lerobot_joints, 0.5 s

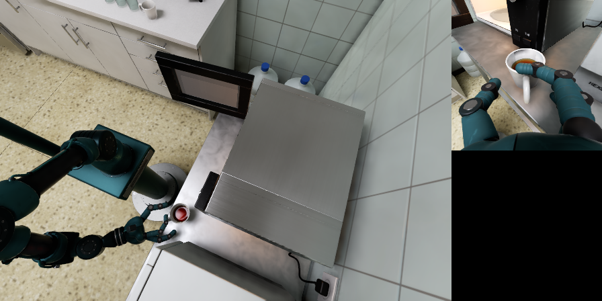R joints 156 40 139 -71 20 -5, -117 -392 934, 67 -68 -31, -71 -70 0, 88, tips 0 -54 145, 35 -7 132, 12 52 147, -12 52 147, -35 52 147. Camera -60 -609 1752, 32 14 -94, 39 -92 0
{"j1.pos": 155.6, "j2.pos": 39.7, "j3.pos": 139.1, "j4.pos": -71.4, "j5.pos": 19.7, "j6.pos": -5.3, "grip.pos": 70, "thumb_x.pos": 0.0, "thumb_y.pos": -54.5, "thumb_z.pos": 144.5, "index_x.pos": 34.5, "index_y.pos": -6.8, "index_z.pos": 131.9, "middle_x.pos": 11.5, "middle_y.pos": 51.7, "middle_z.pos": 146.8, "ring_x.pos": -11.5, "ring_y.pos": 52.0, "ring_z.pos": 146.7, "little_x.pos": -34.5, "little_y.pos": 52.1, "little_z.pos": 146.9}

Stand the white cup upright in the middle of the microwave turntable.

{"j1.pos": 148.9, "j2.pos": 42.0, "j3.pos": 140.0, "j4.pos": -73.1, "j5.pos": 12.6, "j6.pos": -5.9, "grip.pos": 69, "thumb_x.pos": 0.0, "thumb_y.pos": -53.7, "thumb_z.pos": 144.5, "index_x.pos": 34.5, "index_y.pos": 50.9, "index_z.pos": 146.3, "middle_x.pos": 11.5, "middle_y.pos": 51.0, "middle_z.pos": 146.8, "ring_x.pos": -11.5, "ring_y.pos": 51.3, "ring_z.pos": 146.7, "little_x.pos": -34.5, "little_y.pos": 51.5, "little_z.pos": 146.9}
